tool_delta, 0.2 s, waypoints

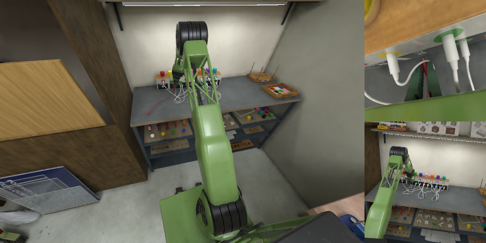R -80 615 1097, -19 88 44, 98 14 14, 11. Base. Camera 647, 0 71 71, 100 0 0

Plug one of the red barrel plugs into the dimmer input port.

R505500503500500500490 B500500500
